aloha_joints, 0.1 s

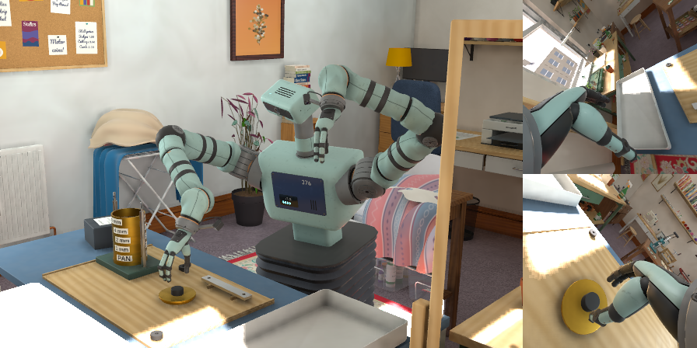R joints 123 47 -112 96 88 -63 108, 624 -94 899, 0 0 -100, 100 -9 0, 57, tips 13 4 105, 17 74 105, 3 75 105. L joints 153 83 -88 106 146 -127 112, 450 238 1233, 0 0 -100, -96 -27 0, 81, tips 13 10 103, 18 -89 104, 3 -90 105. Torso joints 154. Base. Camera 1831 925 1557, -82 -52 -24, -53 85 1
[2.677, 1.452, -1.543, 1.855, 2.545, -2.209, 1.960, 1.00, 0.013, 0.010, 0.103, 0.018, -0.089, 0.104, 0.003, -0.090, 0.105, 2.152, 0.827, -1.963, 1.669, 1.536, -1.104, 1.883, 0.71, 0.013, 0.004, 0.105, 0.017, 0.074, 0.105, 0.003, 0.075, 0.105, 0.154, 0.000, 0.000, 0.000]

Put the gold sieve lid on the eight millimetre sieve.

[2.677, 1.451, -1.543, 1.855, 2.545, -2.208, 1.960, 1.00, 0.013, 0.010, 0.103, 0.018, -0.089, 0.104, 0.003, -0.090, 0.105, 2.138, 0.819, -1.965, 1.666, 1.517, -1.098, 1.894, 0.67, 0.013, 0.007, 0.105, 0.017, 0.072, 0.105, 0.003, 0.072, 0.105, 0.154, 0.000, 0.000, 0.000]
